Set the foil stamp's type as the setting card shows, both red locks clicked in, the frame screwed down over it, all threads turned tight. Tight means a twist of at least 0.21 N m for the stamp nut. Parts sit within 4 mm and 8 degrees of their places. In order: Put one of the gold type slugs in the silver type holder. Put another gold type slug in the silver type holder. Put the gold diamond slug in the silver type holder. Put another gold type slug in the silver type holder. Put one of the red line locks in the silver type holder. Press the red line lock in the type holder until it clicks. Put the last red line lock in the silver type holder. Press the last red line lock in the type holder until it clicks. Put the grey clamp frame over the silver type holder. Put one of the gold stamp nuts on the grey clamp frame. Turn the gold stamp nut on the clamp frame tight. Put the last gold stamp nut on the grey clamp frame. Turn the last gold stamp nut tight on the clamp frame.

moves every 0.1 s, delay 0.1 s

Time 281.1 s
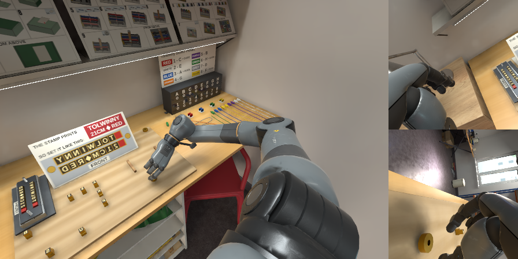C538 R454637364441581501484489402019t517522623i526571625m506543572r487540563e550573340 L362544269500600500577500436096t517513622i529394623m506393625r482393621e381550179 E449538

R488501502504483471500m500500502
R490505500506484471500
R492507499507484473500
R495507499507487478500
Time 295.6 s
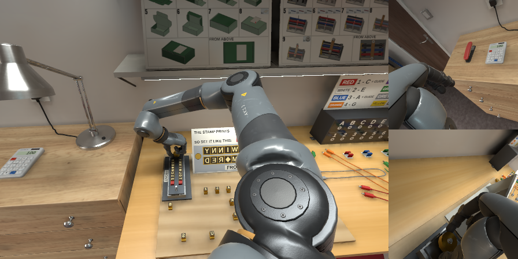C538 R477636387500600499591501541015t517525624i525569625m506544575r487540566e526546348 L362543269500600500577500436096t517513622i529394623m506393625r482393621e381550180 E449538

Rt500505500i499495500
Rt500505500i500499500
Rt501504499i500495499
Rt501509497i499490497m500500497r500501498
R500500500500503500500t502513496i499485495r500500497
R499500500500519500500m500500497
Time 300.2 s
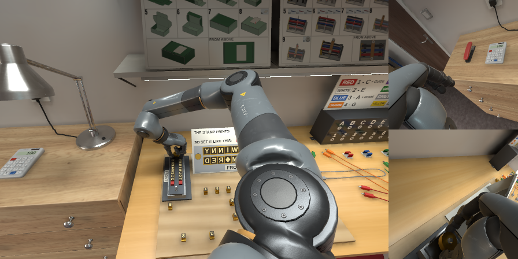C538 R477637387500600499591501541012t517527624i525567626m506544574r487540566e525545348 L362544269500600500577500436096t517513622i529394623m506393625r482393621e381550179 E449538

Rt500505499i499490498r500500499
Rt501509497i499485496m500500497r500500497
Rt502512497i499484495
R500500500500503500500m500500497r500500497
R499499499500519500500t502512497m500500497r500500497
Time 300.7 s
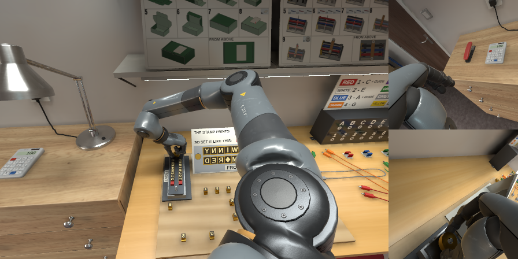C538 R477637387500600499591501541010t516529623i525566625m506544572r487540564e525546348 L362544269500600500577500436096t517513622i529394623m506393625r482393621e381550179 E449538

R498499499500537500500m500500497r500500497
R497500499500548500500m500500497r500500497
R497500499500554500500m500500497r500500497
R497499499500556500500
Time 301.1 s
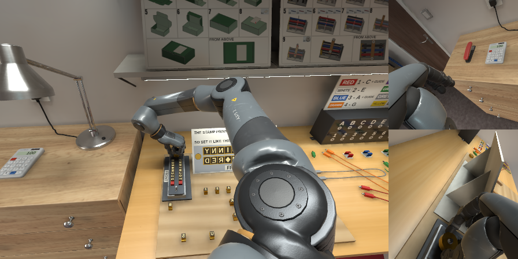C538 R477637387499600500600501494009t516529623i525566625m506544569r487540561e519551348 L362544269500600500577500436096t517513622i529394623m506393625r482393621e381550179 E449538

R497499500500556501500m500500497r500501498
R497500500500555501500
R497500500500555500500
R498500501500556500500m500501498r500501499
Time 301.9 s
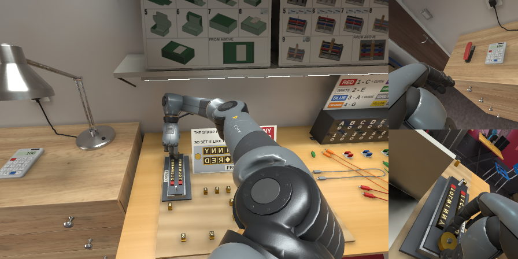C538 R476637388500600501483501401010t517528623i525565625m506545563r487542557e523565347 L362544269500600500577500436096t517513622i529394623m506393625r482393621e381550179 E449538

R498499500500509501500
hold
hold
R498500500500498500500t501510497i499490497r500501500
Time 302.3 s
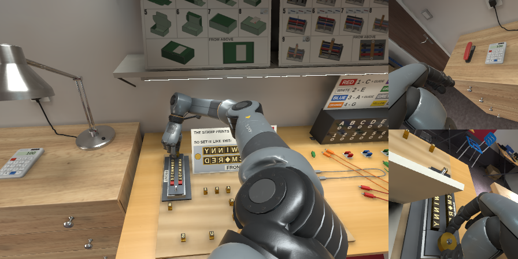C538 R476637389499600501460501409011t517528624i525565625m506545563r487542557e530565346 L362544269500600500577500436096t517513622i529394623m506393625r482393621e381550179 E449538

R498500500500494500500t501504499i500497499
R498499499500480500500t500499500i500501500r500499500
R498498498500464500500t500499500i500501500r500499500
R499498498501452499500t499498500i500502500
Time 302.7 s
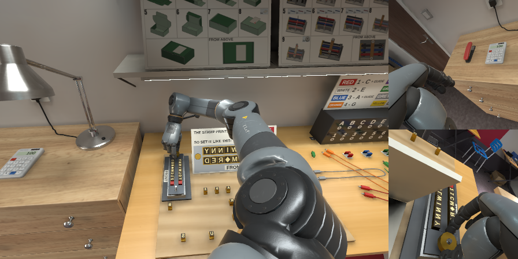C538 R476637389499600501472500404012t517526624i525566625m506545563r486542557e526565347 L362543269500600500577500436096t517513622i529394623m506393625r482393621e380550179 E449538

R501498498501445499500t499498500i500502500
R503498498500443499500t500495500i501505500m500500502r500500502
R504498499500443498500i500505500m500499506r500499505 L502499500
R505499500501442498500m500498507r500499505
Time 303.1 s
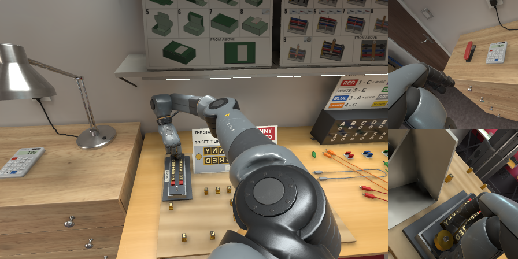C538 R476636387498600500547501412017t516524624i526570625m506545564r487542557e515562347 L362544269500600500577500436096t517513622i529394623m506393625r482393621e381550180 E449538

R504499501501442499500i500501500m500499507r500499506
R504500500500443499500m500500506r500500505e513474503
R503500500500444498500r500500504e516475501
R502500500500448499500
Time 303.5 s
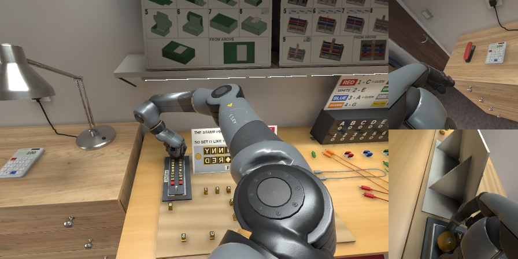C538 R476636387498600500598502479021t517521624i526573625m506543572r487540564e518552348 L362544269500600500577500436096t517513622i529394623m506393625r482393621e381550179 E449538

R501501500500456499500 L500500499
R501501500501474499500
hold
R500500500500499500500
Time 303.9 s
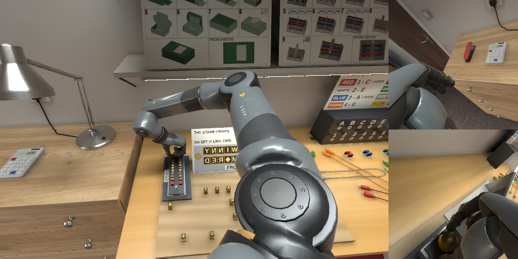C538 R477637387500600500591500541021t517521624i526572625m506544574r487540566e525546348 L362544269500600500577500436096t517513622i529394623m506393625r482393621e381550180 E449538

hold
hold
Rt500503500i500497500
Rt500505500i499494500
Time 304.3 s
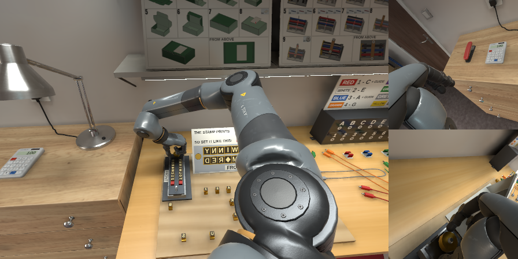C538 R477637387500600500591500542021t517521624i526572625m506544574r487540566e525546348 L362544269500600500577500436096t517513622i529394623m506393625r482393621e381550179 E449538

Rt500505500
Rt500505500i499494500
Rt500504500i500499500
Rt500504500
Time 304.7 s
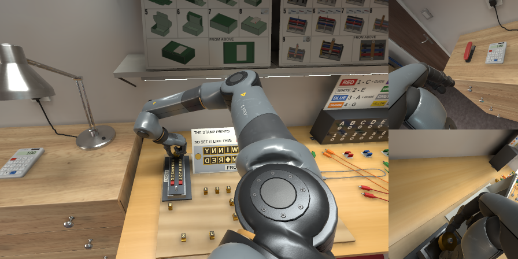C538 R477637387500600500591500541012t517526624i525567626m506544574r487540566e525546348 L362544269500600500577500436096t517513622i529394623m506393625r482393621e381550179 E449538

Rt500501500
Rt500503499i499492498
Rt501508498i499487497m500500497r500500497
Rt501512496i498483495
R499500500500503500500i499485496m500500497r500500497
R499500499500519500500t502512497m500500497r500500497
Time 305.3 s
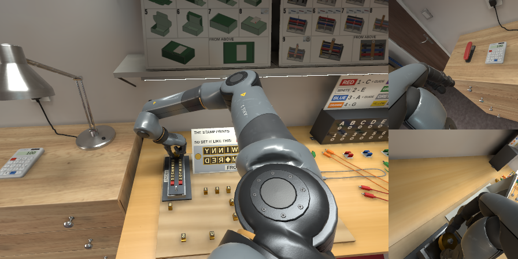C538 R477637387500600500591500541010t516528623i525565625m506544572r487540564e525546348 L362544269500600500577500436096t517513622i529394623m506393625r482393621e381550179 E449538

R498500499500536501500m500500497r500500497
R498500499500548501500m500500497r500500497
R497500499500553500500m500500497r500500497
R497500499499550500500
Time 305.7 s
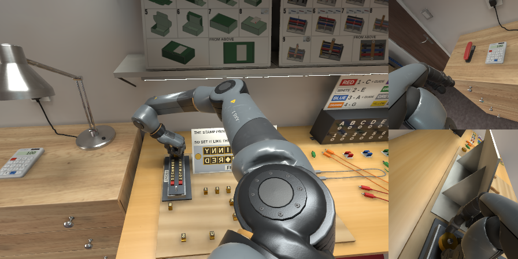C538 R477637387499600500599501484009t516529623i525566625m506544568r487541560e519551348 L362544269500600500577500436096t517513622i529394623m506393625r482393621e381550179 E449538

R498500499500543500500i499485495m500500497r500501498
R498500499500526500500
hold
Rm500501498r500501499
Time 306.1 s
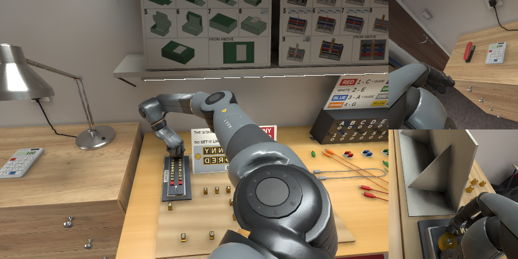C538 R476637387500600500577500436009t516528623i525565625m506544565r487541558e513558347 L362544269500600500577500436096t517513622i529394623m506393625r482393621e381550179 E449538

hold
Rt502509498i499489497
R499499499500497501500t501503499i500496499m500499501
R499499499500493501500t500499500i500501500r500499501
R499499499500480500500t500499500i500501500
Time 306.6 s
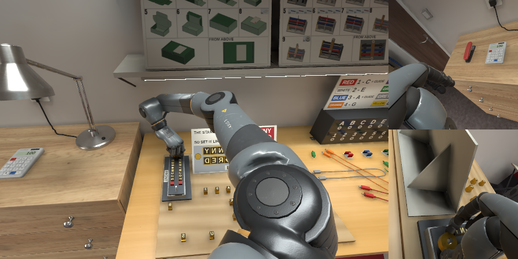C538 R476637387499600500578500437011t517528623i525565625m506544564r487542557e513558347 L362544269500600500577500436096t517513622i529394623m506393625r482393621e381550179 E449538

R500498499500465500500t499498500i500501500
R502498500501453500500t499497500i500501500
R502499501501446500500t500494500i501504499m500500502r500500501
R502500501500448500500i500503499m500500506r500499504 L501499500
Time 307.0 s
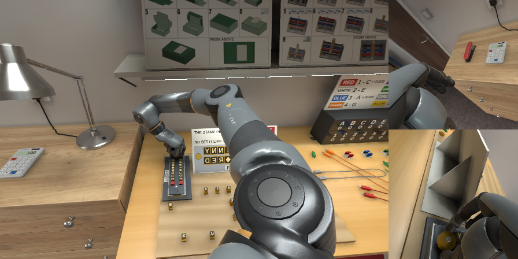C538 R476636387499600500598501478014t516526623i526570626m506544565r487541558e518553348 L362544269500600500577500436096t517513622i529394623m506393625r482393621e381550179 E449538

R502501501500455500500i500503499m500500506r500499506
R502501500500473499500i500501500m500500506r500499506
R501501499500490499500m500500505r500500504
Ri500499500r500500503
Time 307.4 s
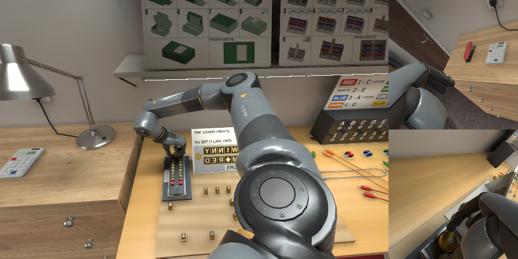C538 R477637387500600499592501540020t516521623i526573625m506543571r487540564e525547348 L362544269500600500577500436096t517513622i529394623m506393625r482393621e381550180 E449538

hold
hold
R501499500
Rt500504500i499496500
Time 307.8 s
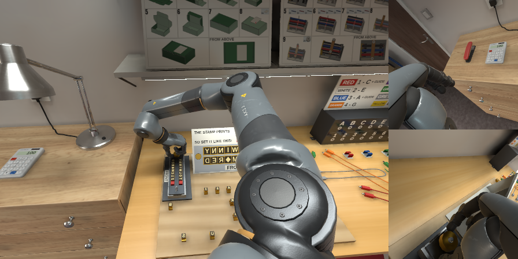C538 R477637387500600499591500542020t516521623i526572625m506543574r487540567e526546348 L362544269500600500577500436096t517513622i529394623m506393625r482393621e381550179 E449538

hold
Rt500504500i499496500
Rt500504500i499496500
Ri500501500
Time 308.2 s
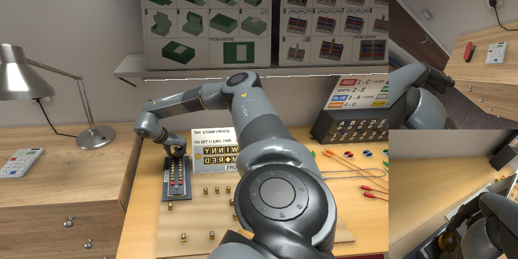C538 R477637387500600499591500541015t517525623i526569625m506543575r487540567e526546348 L362544269500600500577500436096t517513622i529394623m506393625r482393621e381550179 E449538

Rt500503500i500501500
Rt500499500i500499500
Rt501503499i500493499r500500499
Rt501508498i499488497m500500497r500500497
Rt501512497i499486496
R499500500500510500500m500500497r500500497
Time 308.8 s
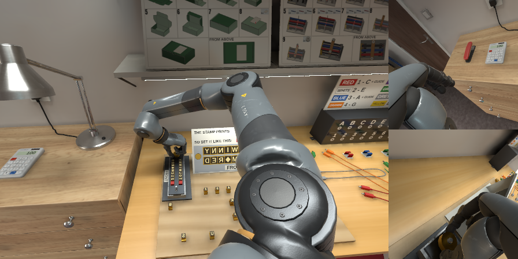C538 R477637387500600499591500541011t517527623i525567625m506543574r487540566e526546348 L362544269500600500577500436096t517513622i529394623m506393625r482393621e381550179 E449538

R498500499500529500500m500500497r500500497
R498500499500544500500t502512497m500500497r500500497e478514500
R498500499500551500500t503511498m500500497r500500497
R497500500500554501500m500500497r500500497
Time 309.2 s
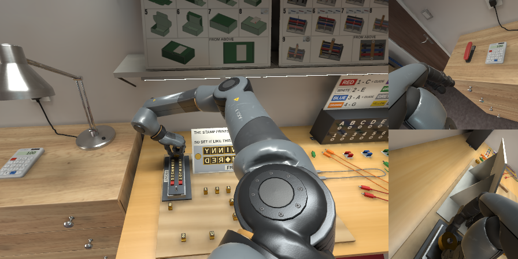C538 R477637387500600500600500504009t515529623i525566624m506543570r487540562e520550348 L362543269500600500577500436096t517513622i529394623m506393625r482393621e381549179 E449538

R497500500500556501500
R498500500500556500500t504510497m500500497r500501498
R498500500500555500500
R498500501500555501500
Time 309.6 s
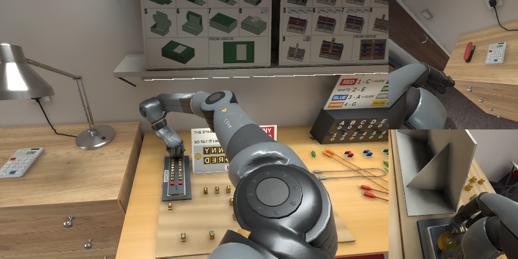C538 R476637387499600500569501427009t516529623i525566624m506543566r487540559e513559347 L362543269500600500577500436096t517513622i529394623m506393625r482393621e381549179 E449538

R499500501500556501500m500501498r500501499
R500500502500554500500
R500500501500549500500
R500500501500536501500
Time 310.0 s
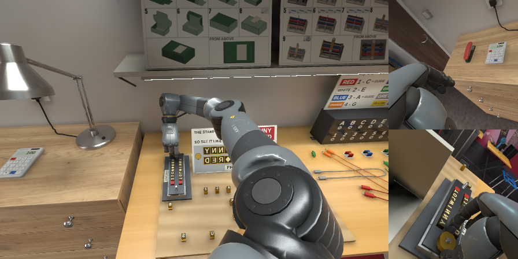C538 R476637388500600501492501400010t516528623i525565624m506544564r487542557e521565347 L362543269500600500577500436096t517513622i529394623m506393625r482393621e381549179 E449538

R500499500500516501500
hold
R500500499500500500500
hold
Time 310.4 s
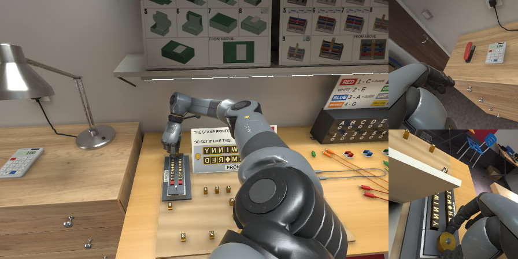C538 R476637389500600501460500408010t516528623i525565624m506544564r487542557e529565346 L362543269500600500577500436096t517513622i529394623m506393625r482393621e381549179 E449538

hold
R500500499501498500500t501506499i499495499
R499500499501494500500t500501500i500501500
R500499498500480500500t500499500
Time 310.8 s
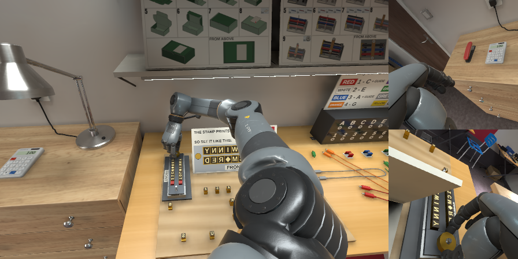C538 R476637389499600501461501408011t516528623i525565624m506544564r487542557e530564346 L362543269500600500577500436096t517513622i529394623m506393625r482393621e381549179 E449538

R500498498500465500500t500499500i500502500
R499497498500453499500t500498500i500502500
R499497498500447499500t500498500i500502500
R500498498500444499500t500497500i500503500
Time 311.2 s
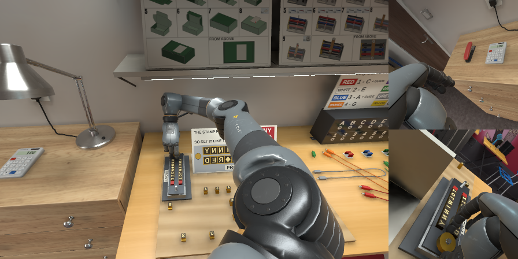C538 R476636388499600501507501400015t516525623i525568625m506544564r487542557e519564347 L362543269500600500577500436096t517513622i529394623m506393625r482393621e381549179 E449538

R502499498500443499500
R503499499501443499500t500498500i500501500m500500502r500500501
R503499500501443499500i500501500m500500506r500499505
R503500500500443499500t501499500m500499507e512476503
